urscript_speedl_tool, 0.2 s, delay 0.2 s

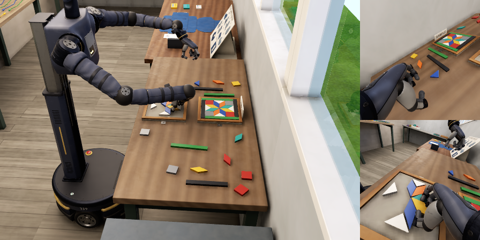R -44 1075 1617, -39 92 5, 6 -3 100, 15, tips 17 25 107, 17 66 108, 6 44 66, -10 42 58, -22 41 53. L 62 983 2007, -7 94 -33, -94 4 33, 19, tips 17 -23 106, 17 -70 108, 6 -44 74, -10 -40 66, -22 -39 59. Base. Camera 1095, 0 58 81, 100 0 0

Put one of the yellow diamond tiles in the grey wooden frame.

speedl(in_tool([0.000, 0.000, 0.000, 0.00, 0.00, 0.00]), a=5) # right
rq_move(207) # right
set_thumb([0.000, -0.013, 0.002]) # right
set_index([0.000, 0.020, 0.003]) # right
set_middle([0.000, 0.000, 0.000]) # right
set_ring([0.000, 0.000, 0.000]) # right
set_little([0.000, 0.000, 0.000]) # right
speedl(in_tool([0.000, 0.000, 0.000, 0.00, 0.00, 0.00]), a=5) # left
rq_move(203) # left
set_thumb([0.000, 0.000, 0.000]) # left
set_index([0.000, 0.000, 0.000]) # left
set_middle([0.000, 0.000, 0.000]) # left
set_ring([0.000, 0.000, 0.000]) # left
set_little([0.000, 0.000, 0.000]) # left
set_base([0.000, 0.000, 0.00])
